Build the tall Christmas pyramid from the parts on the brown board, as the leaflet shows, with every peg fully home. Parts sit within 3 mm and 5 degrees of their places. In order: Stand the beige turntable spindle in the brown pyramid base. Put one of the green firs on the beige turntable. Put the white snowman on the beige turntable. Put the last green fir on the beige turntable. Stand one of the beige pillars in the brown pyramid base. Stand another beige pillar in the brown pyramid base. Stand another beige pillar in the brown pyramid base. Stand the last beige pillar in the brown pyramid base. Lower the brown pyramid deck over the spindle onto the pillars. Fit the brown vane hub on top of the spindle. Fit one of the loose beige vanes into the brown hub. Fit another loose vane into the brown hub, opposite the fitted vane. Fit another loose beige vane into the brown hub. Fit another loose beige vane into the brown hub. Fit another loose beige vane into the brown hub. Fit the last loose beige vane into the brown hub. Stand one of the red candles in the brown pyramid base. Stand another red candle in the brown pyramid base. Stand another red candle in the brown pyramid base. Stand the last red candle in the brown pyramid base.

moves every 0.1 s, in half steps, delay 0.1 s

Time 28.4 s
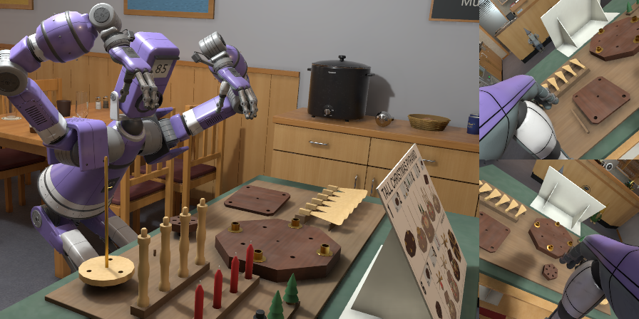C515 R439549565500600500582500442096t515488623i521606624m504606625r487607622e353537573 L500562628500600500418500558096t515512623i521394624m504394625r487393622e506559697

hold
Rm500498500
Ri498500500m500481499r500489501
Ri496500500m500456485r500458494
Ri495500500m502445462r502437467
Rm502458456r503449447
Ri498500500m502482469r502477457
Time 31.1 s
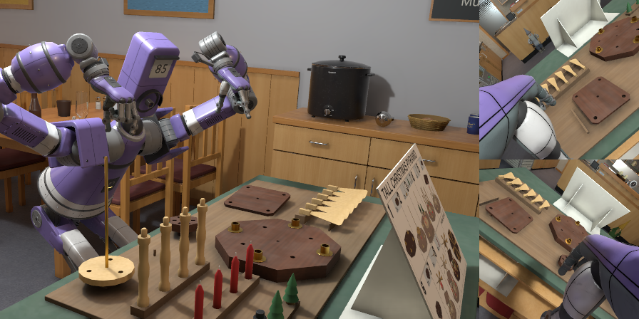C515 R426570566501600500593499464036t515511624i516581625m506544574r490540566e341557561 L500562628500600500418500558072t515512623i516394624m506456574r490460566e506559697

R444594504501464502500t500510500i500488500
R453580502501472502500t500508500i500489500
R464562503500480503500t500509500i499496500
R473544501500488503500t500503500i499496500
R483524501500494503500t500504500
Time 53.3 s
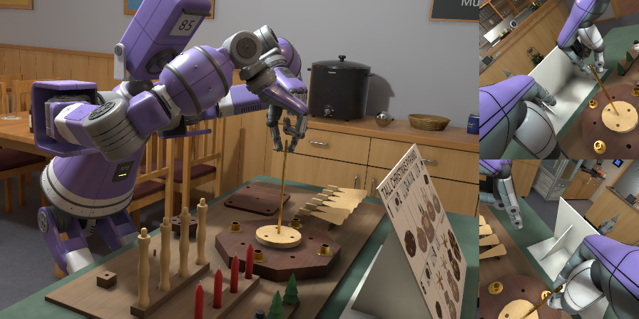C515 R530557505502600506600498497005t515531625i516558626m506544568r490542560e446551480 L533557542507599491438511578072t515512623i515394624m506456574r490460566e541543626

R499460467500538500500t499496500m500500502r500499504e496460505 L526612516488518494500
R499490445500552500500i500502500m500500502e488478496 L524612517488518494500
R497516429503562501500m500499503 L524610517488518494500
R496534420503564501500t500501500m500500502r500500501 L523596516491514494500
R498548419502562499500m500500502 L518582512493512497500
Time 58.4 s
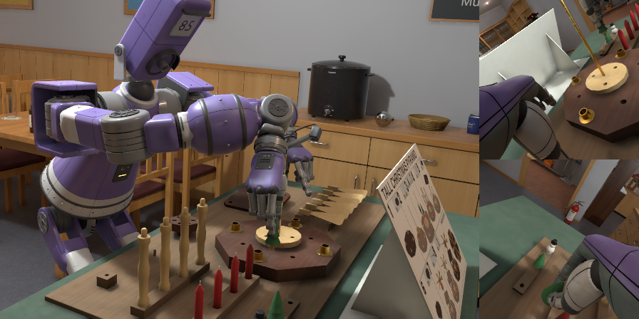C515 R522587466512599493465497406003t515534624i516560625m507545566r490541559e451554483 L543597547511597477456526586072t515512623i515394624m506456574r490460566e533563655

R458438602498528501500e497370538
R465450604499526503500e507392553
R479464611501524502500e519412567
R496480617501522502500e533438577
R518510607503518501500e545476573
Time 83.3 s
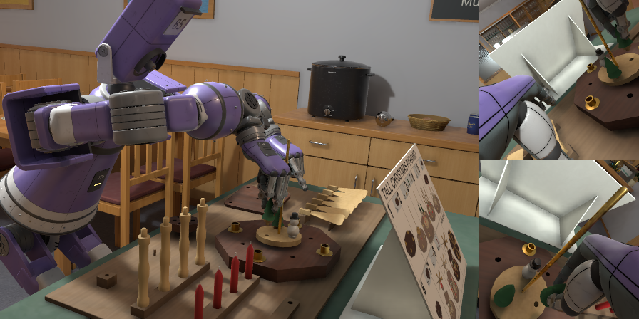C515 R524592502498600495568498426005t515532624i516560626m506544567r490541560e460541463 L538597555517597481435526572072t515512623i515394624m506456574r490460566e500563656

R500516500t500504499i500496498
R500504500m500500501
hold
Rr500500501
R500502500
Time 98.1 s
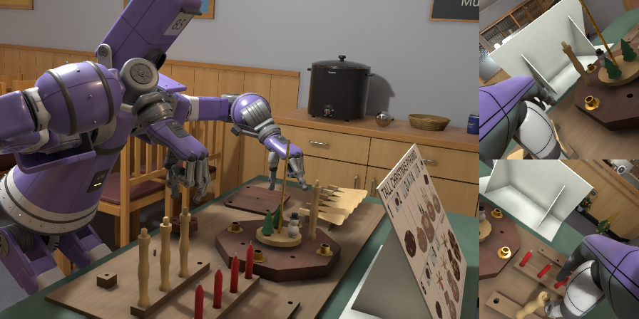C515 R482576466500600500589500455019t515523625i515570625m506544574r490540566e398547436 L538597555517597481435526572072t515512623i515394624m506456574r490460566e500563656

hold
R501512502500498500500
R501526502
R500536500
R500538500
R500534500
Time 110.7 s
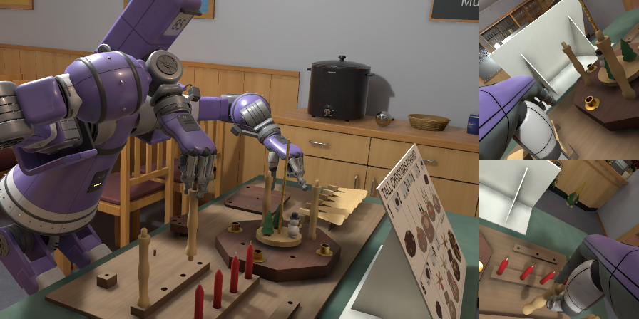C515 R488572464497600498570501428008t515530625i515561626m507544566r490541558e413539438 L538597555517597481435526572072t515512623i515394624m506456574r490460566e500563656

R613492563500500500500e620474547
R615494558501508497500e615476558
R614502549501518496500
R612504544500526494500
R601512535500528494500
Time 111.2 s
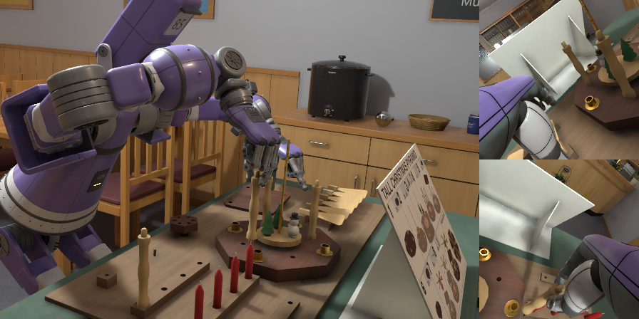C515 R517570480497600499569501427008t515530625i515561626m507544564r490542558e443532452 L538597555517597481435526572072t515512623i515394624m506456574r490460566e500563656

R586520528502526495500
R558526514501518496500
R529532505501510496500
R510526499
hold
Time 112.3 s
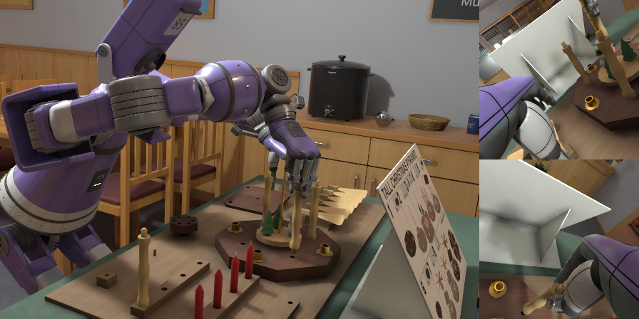C515 R536577486500600500554500416008t515530625i515561626m507544564r490542557e460535465 L538597555517597481435526572072t515512623i515394624m506456574r490460566e500563656

R501508497503500501500
R500510500503500501500
R500510500e500500500
R500510500e501496502
R500510500
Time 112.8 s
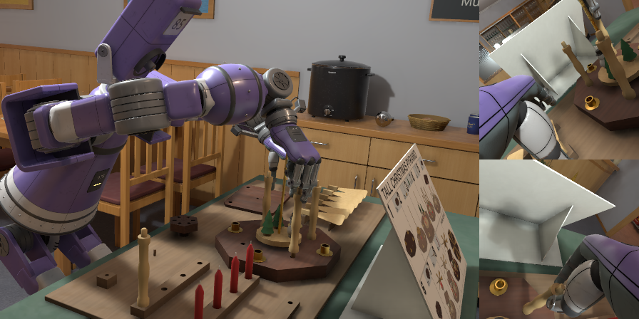C515 R536579486499600501554502416008t515530625i515561626m507544564r490542557e460537465 L538597555517597481435526572072t515512623i515394624m506456574r490460566e500563656

R500512500
R500512500
R500510500
R500510500
hold
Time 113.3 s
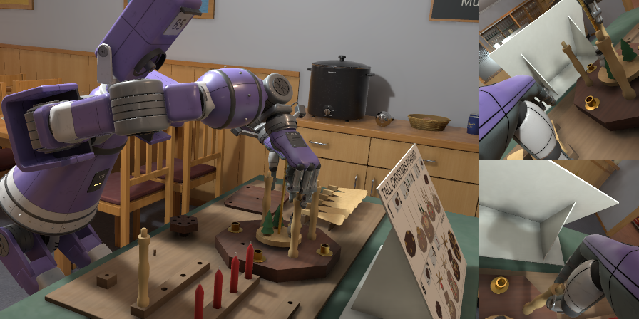C515 R536582486499600501554502416008t515530625i515561626m507544564r490542557e460537464 L538597555517597481435526572072t515512623i515394624m506456574r490460566e500563656

hold
R500500500
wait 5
Rt501507498i501494498
Rt500502500i500498500
Rt500499500i500501500
Rt500498500i500501500
Rt500498500i500502500
Rt500498500i499502500
Rt500495500i499506500m500500502r500499502
Ri500507499m500499505r500499505
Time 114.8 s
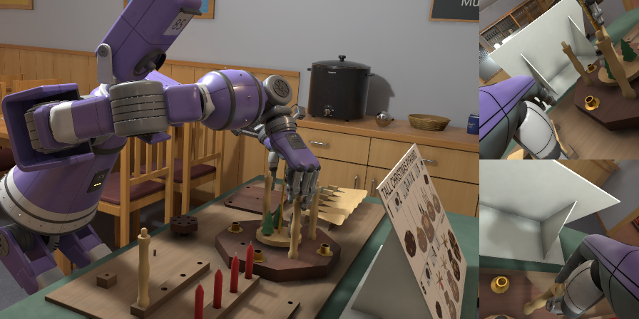C515 R536583486499600501554502416012t515527625i515564626m507544564r490542558e460538464 L538597555517597481435526572072t515512623i515394624m506456574r490460566e500563656

Rm500500504r500499506
Rt500499499r500499505
Rm499500505r500499504
Rm499500505
Ri500499500m500500502
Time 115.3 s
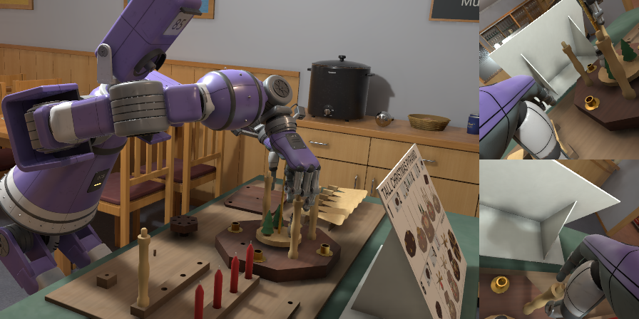C515 R536583486499600501554502416019t515523624i515571625m506544571r490540565e460538464 L538597555517597481435526572072t515512623i515394624m506456574r490460566e500563656

Ri500499500m500500502
R500496500
R500482500
R499464498
R494446494498500501500
R480436486
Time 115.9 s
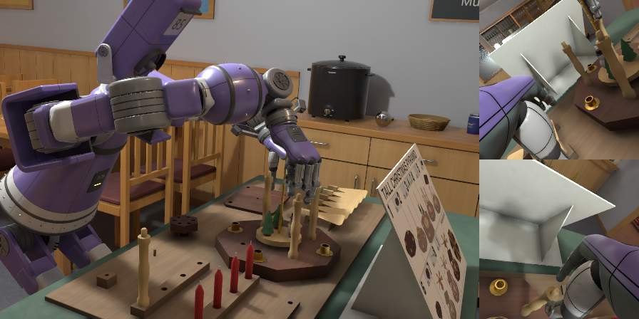C515 R536578485499600501554502416019t515523624i515571625m506543574r490540566e460536465 L538597555517597481435526572072t515512623i515394624m506456574r490460566e500563656

R455440469499500503500
R430448450497500503500e440472455
R411462438498500505500e423480442
R404474436498500505500e416490440
R401484433498500505500e412502442
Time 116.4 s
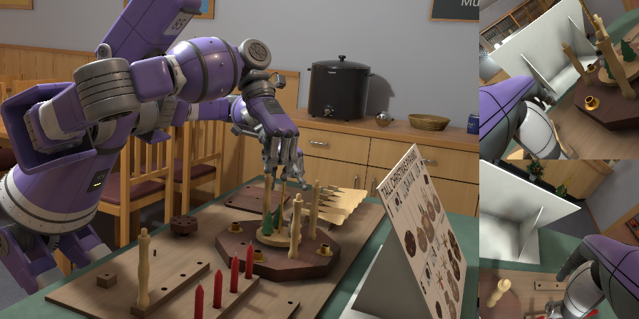C515 R520564474497600499554501416019t515523624i515571625m506543574r490540566e448529457 L538597555517597481435526572072t515512623i515394624m506456574r490460566e500563656

R402490432498500505500e408506447
R399496429498500505500
R400502431498500505500
R401506433497500503500
R403512434496500506500
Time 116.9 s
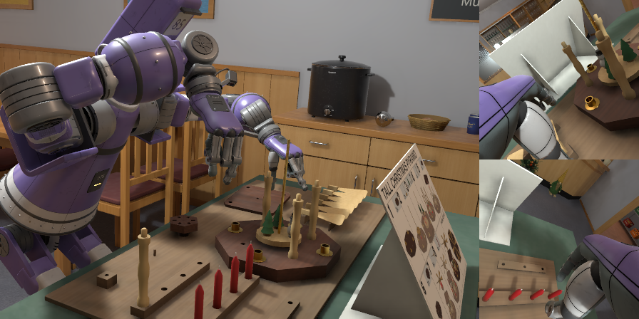C515 R495563457494600496555500416019t515523624i515571625m506543574r490540566e423532443 L538597555517597481435526572072t515512623i515394624m506456574r490460566e500563656

R403520434
R411530440498500505500
R425540448
R444546460497500503500
R467544478
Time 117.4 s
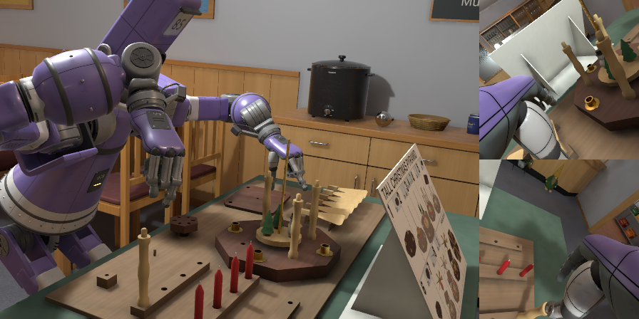C515 R472570441491599494555500416019t515523624i515571625m506543574r490540566e398543437 L538597555517597481435526572072t515512623i515394624m506456574r490460566e500563656

R486536490499500503500e477510502
R497520497
hold
hold
R500502500
R498512501
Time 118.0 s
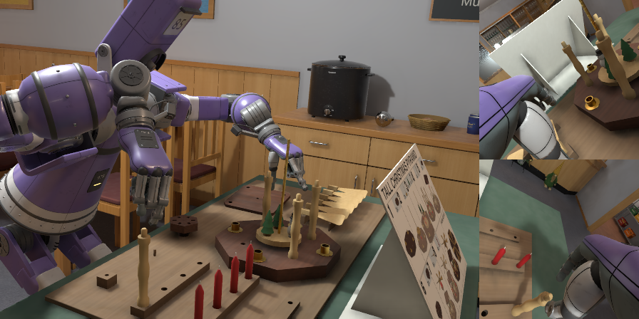C515 R469576439490599493555500416019t515523624i515571625m506543574r490540566e391547437 L538597555517597481435526572072t515512623i515394624m506456574r490460566e500563656

R498524501
R497534499
R497538497498500501500
R495534498
R497526499
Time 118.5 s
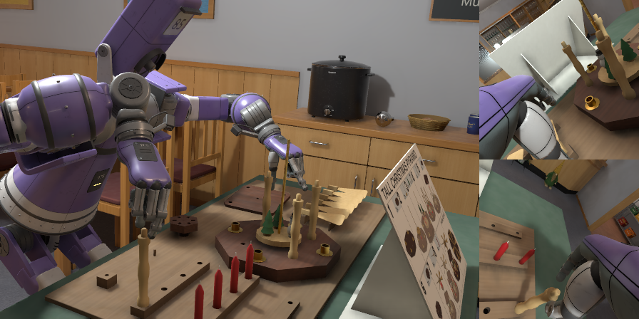C515 R468583439490599493555500416019t515523624i515571625m506543574r490540566e390549437 L538597555517597481435526572072t515512623i515394624m506456574r490460566e500563656

R497514499
hold
R500500500
hold
Rt501502500i500498500
Rt501504500i500496500
Rt500504500i500496500
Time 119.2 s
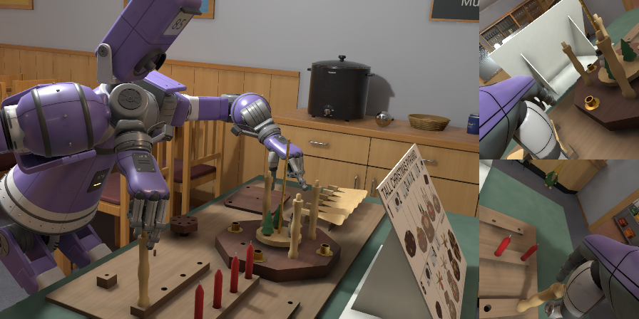C515 R468586439490599492555499416019t515523624i515570625m506543574r490540566e389551437 L538597555517597481435526572072t515512623i515394624m506456574r490460566e500563656

Rt500504500i500496500
Rt500503500i500496500
Rt500503500i500496500
Rt500503500i500495500
Rt500503500i500495500
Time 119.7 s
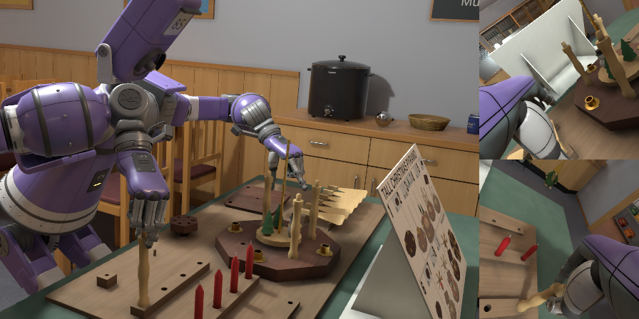C515 R468586439490599492555499416010t515529624i516564625m506543574r490540566e389551437 L538597555517597481435526572072t515512623i515394624m506456574r490460566e500563656

Rt500499500i500499500
Rt500504499i500496498m500500499r500501499
R500498500t501507498i501494498m500500497r500500497
R500486500
R500470500t500508498m500500497r500500497
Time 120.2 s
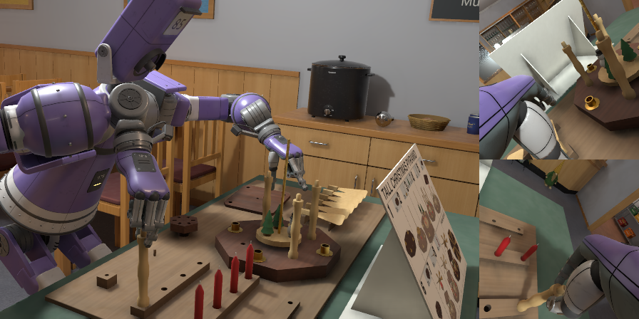C515 R468586439490599492555499416008t515530624i515562625m506544573r490540565e389551437 L538597555517597481435526572072t515512623i515394624m506456574r490460566e500563656

R501456504500498500500i501494498m500500497r500500497
R506446511500496500500m500500497
R521438529500490500500t501506499m500500497r500500497
R537440551500484500500e549458502
R553450573500480500500m500500497r500501498e567452504
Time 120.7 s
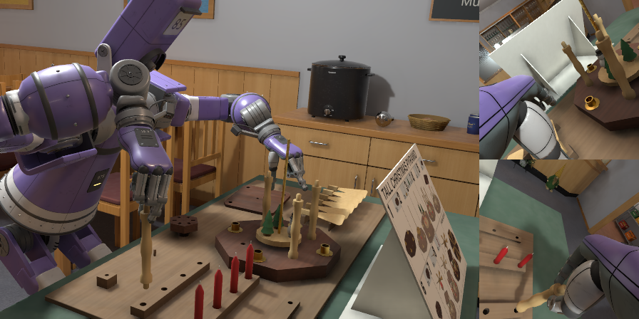C515 R470574441490599492558499418007t515530624i516562625m506544568r490540560e393547437 L538597555517597481435526572072t515512623i515394624m506456574r490460566e500563656

R562460587500480500500e579450509
R567472595503478501500e587452514
R567482595502480499500m500501499r500501499e588458521
R567488597502480499500e592462527
R567492597500480500500e591468532
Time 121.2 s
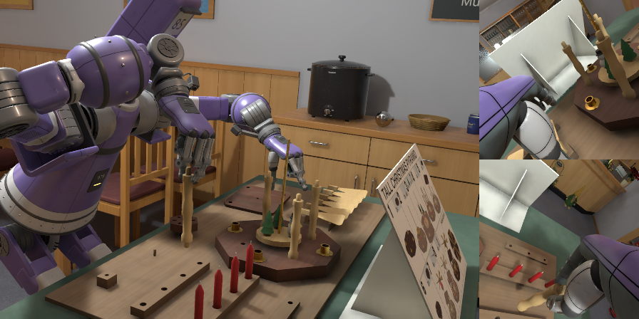C515 R485565463491599491572500430008t515530624i516562625m506544565r490541558e413534440 L538597555517597481435526572072t515512623i515394624m506456574r490460566e500563656

R567498595500480500500e589472537
R567506595502480499500e586480540
R564516594502478499500e582490541
R562526589502478499500e576496542
R550540572500480500500
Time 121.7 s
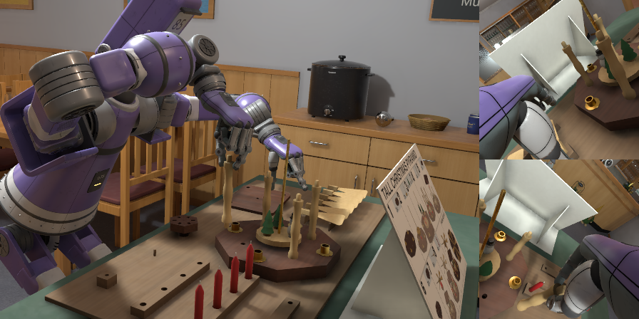C515 R502565488493599490583500444008t515530624i516562625m507545565r490542557e436528450 L538597555517597481435526572072t515512623i515394624m506456574r490460566e500563656

R536550549499484498500
R517548524501490497500
R505538509
R500520500
hold
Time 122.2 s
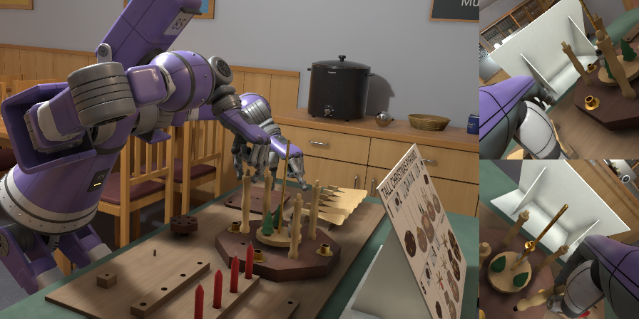C515 R511576499494599489589500454008t515530624i516562625m507545565r490542557e447531454 L538597555517597481435526572072t515512623i515394624m506456574r490460566e500563656

hold
hold
R500502500
R501504502499498503500
R501508502
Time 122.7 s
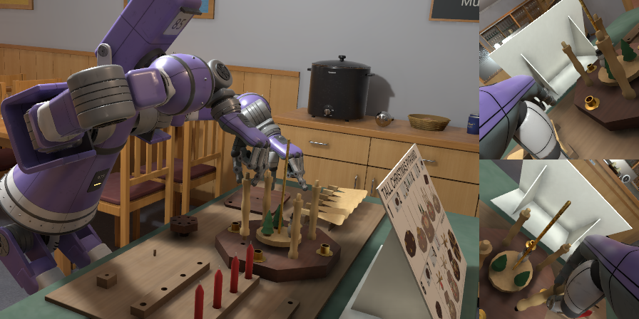C515 R511577499495599489589500454008t515530624i516562625m507545565r490542557e447532454 L538597555517597481435526572072t515512623i515394624m506456574r490460566e500563656

R503508501499500504500
R503508501499500503500
R500508500
R500510500
R500512500
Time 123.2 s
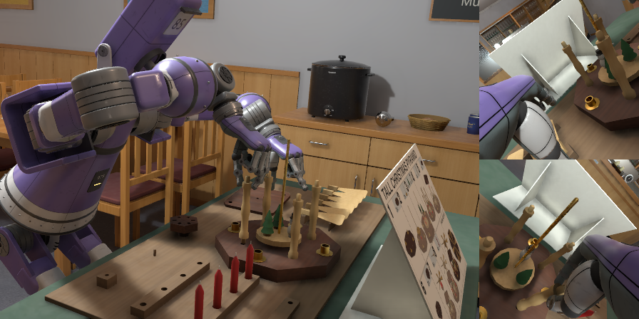C515 R511579500492599488589501455008t515530624i516562625m507545565r490542557e448533455 L538597555517597481435526572072t515512623i515394624m506456574r490460566e500563656

R500512500
R500510500
R500510500
R500510500t501507498i500495499r500501500
R500508500
